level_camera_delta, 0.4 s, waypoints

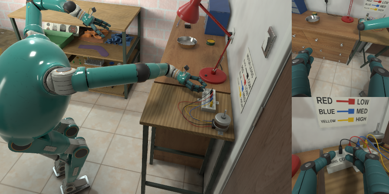R 332 737 986, 85 12 -51, -51 0 -86, 22, tips 0 -20 146, 12 19 147, -12 19 147. L -230 580 1315, 83 55 -7, -7 -3 -100, 126, tips 0 75 145, 12 -74 147, -12 -74 147. Base. Camera 797, 2 64 77, 100 -3 0

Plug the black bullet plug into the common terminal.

R478472513500500500534t500479500i500520500m500521500 L500500500 B500500500
